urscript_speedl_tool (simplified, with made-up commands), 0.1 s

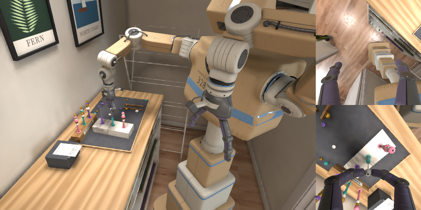R -243 646 925, 0 100 0, 52 0 -85, 11, tips 0 -15 130, 0 13 131. L 152 365 403, 0 100 0, -49 0 87, 126, tips 0 75 146, 0 -74 147. Base. Camera 806, 2 54 84, 100 -4 0

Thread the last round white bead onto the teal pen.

right: speedl(in_tool([0.001, 0.001, 0.005, 0.00, 0.00, 0.00]), a=5)
right: rq_move(255)
right: set_thumb([0.000, 0.000, 0.000])
right: set_index([0.000, 0.000, 0.000])
left: speedl(in_tool([0.000, 0.000, 0.000, 0.00, 0.00, 0.00]), a=5)
left: rq_move(0)
left: set_thumb([0.000, 0.000, 0.000])
left: set_index([0.000, 0.000, 0.000])
set_base([0.000, 0.000, 0.00])
